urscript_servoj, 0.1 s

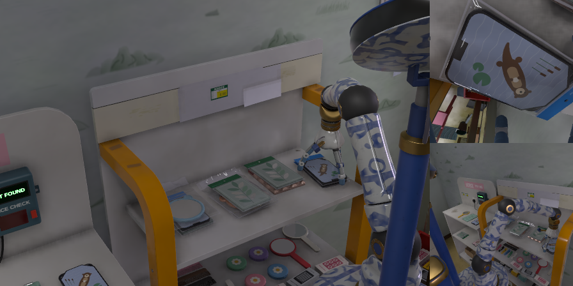R joints 8 32 -24 87 14 63 -26, 520 -212 33, 1 -1 -100, 99 -16 1, 142, tips 0 -85 145, 73 42 145, -73 42 145. Torso joints 537. Base. Camera -607 900 950, 75 -46 -47, -53 -85 -2
servoj([0.1330, 0.5578, -0.4249, 1.5211, 0.2437, 1.1071, -0.4477])
rq_move(0)
set_thumb([0.000, -0.085, 0.145])
set_index([0.073, 0.042, 0.145])
set_middle([-0.073, 0.042, 0.145])
set_torso([0.537])
set_base([0.000, 0.000, 0.0000])

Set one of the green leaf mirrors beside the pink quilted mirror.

servoj([0.1088, 0.5182, -0.4197, 1.5149, 0.2214, 1.1467, -0.5110])
set_thumb([0.000, -0.084, 0.145])
